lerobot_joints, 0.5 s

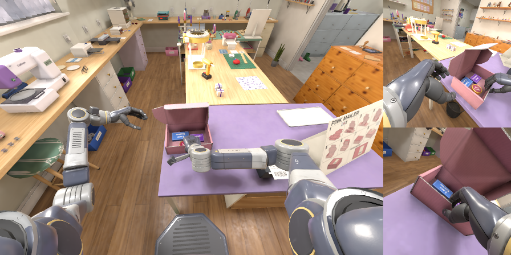R joints 28 59 -107 107 6 -75 84, 459 -7 847, 21 4 -98, 96 18 21, 0, tips 16 45 122, 19 57 124, 4 55 125, -13 53 121, -27 54 109. L joints 44 45 -31 66 86 -85 -17, 559 218 959, -17 -74 -65, -91 37 -18, 50, tips 15 -14 125, 21 -79 125, 4 -79 125, -12 -79 122, -28 -81 109. Torso joints 570. Base. Head -3 49. Camera 110 -4 1428, 65 -4 -76, -6 -100 0
{"right_j1.pos": 28.2, "right_j2.pos": 58.8, "right_j3.pos": -107.1, "right_j4.pos": 107.3, "right_j5.pos": 5.8, "right_j6.pos": -75.4, "right_j7.pos": 83.8, "right_grip.pos": 0, "right_thumb_x.pos": 16.5, "right_thumb_y.pos": 44.8, "right_thumb_z.pos": 122.3, "right_index_x.pos": 19.1, "right_index_y.pos": 56.5, "right_index_z.pos": 124.2, "right_middle_x.pos": 4.4, "right_middle_y.pos": 54.7, "right_middle_z.pos": 124.8, "right_ring_x.pos": -13.1, "right_ring_y.pos": 52.9, "right_ring_z.pos": 121.4, "right_little_x.pos": -27.2, "right_little_y.pos": 53.6, "right_little_z.pos": 108.5, "left_j1.pos": 44.0, "left_j2.pos": 45.4, "left_j3.pos": -31.4, "left_j4.pos": 65.7, "left_j5.pos": 85.7, "left_j6.pos": -85.4, "left_j7.pos": -17.0, "left_grip.pos": 52, "left_thumb_x.pos": 15.0, "left_thumb_y.pos": -14.3, "left_thumb_z.pos": 124.6, "left_index_x.pos": 21.1, "left_index_y.pos": -79.2, "left_index_z.pos": 125.4, "left_middle_x.pos": 4.3, "left_middle_y.pos": -79.2, "left_middle_z.pos": 125.4, "left_ring_x.pos": -12.3, "left_ring_y.pos": -79.3, "left_ring_z.pos": 121.8, "left_little_x.pos": -27.5, "left_little_y.pos": -81.3, "left_little_z.pos": 109.1, "t1.pos": 569.8, "forward.pos": 0.0, "left.pos": 0.0, "turn_left.pos": 0.0, "pan.pos": -3.5, "tilt.pos": 49.3}

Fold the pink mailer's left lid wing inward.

{"right_j1.pos": 28.0, "right_j2.pos": 58.4, "right_j3.pos": -107.3, "right_j4.pos": 106.7, "right_j5.pos": 5.6, "right_j6.pos": -75.5, "right_j7.pos": 84.3, "right_grip.pos": 0, "right_thumb_x.pos": 17.6, "right_thumb_y.pos": 76.2, "right_thumb_z.pos": 103.8, "right_index_x.pos": 19.8, "right_index_y.pos": 36.2, "right_index_z.pos": 114.2, "right_middle_x.pos": 5.0, "right_middle_y.pos": 44.1, "right_middle_z.pos": 119.6, "right_ring_x.pos": -11.8, "right_ring_y.pos": 46.8, "right_ring_z.pos": 118.4, "right_little_x.pos": -27.2, "right_little_y.pos": 51.6, "right_little_z.pos": 108.6, "left_j1.pos": 41.3, "left_j2.pos": 43.3, "left_j3.pos": -28.3, "left_j4.pos": 62.2, "left_j5.pos": 84.4, "left_j6.pos": -75.3, "left_j7.pos": -3.8, "left_grip.pos": 52, "left_thumb_x.pos": 15.1, "left_thumb_y.pos": -14.1, "left_thumb_z.pos": 124.6, "left_index_x.pos": 21.0, "left_index_y.pos": -78.6, "left_index_z.pos": 125.5, "left_middle_x.pos": 4.3, "left_middle_y.pos": -79.4, "left_middle_z.pos": 125.5, "left_ring_x.pos": -12.2, "left_ring_y.pos": -79.5, "left_ring_z.pos": 121.8, "left_little_x.pos": -27.7, "left_little_y.pos": -81.1, "left_little_z.pos": 109.1, "t1.pos": 569.5, "forward.pos": 0.0, "left.pos": 0.0, "turn_left.pos": 0.0, "pan.pos": -3.4, "tilt.pos": 49.3}
